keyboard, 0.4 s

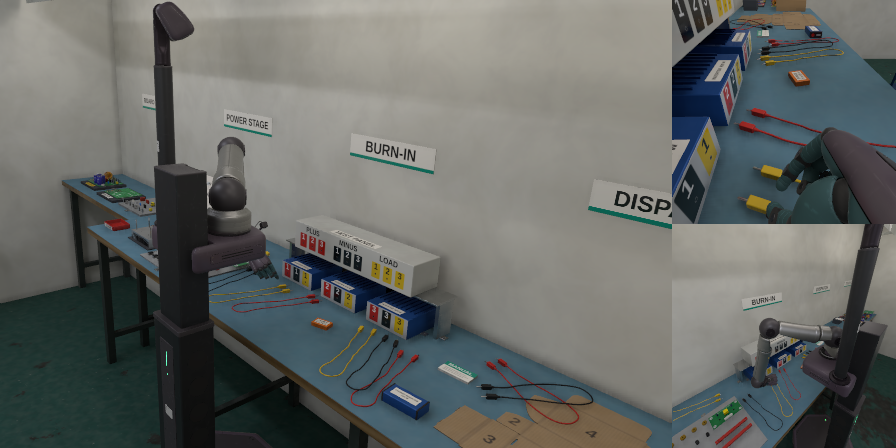R -196 830 1955, 52 82 23, 40 0 -91, 4, tips 15 32 123, 16 60 123, 6 43 74, -10 40 65, -21 39 59. Base. Camera 887, 2 29 96, 100 -5 0

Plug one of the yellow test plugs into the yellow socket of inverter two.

> d14 f24 w7 z7 thumb -1 -9 3 index -2 10 3 middle 0 0 3 ring 0 0 1 little 0 0 2
